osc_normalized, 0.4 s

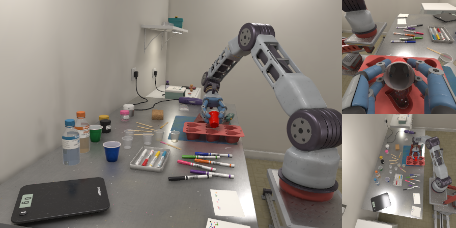R 611 -342 89, -13 82 -55, 99 16 0, 33, tips 19 -24 147, 18 25 147, -18 24 147, -18 -24 147. Base. Camera 605 890 423, 15 -95 -26, -98 -17 5

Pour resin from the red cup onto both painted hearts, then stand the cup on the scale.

[0.000, 0.000, 0.000, 0.000, 0.000, 0.000, 0.72, 0.000, 0.000, 0.000, 0.000, 0.000, 0.000, 0.000, 0.000, 0.000, 0.000, 0.000, 0.000, 0.000, 0.000, 0.000]
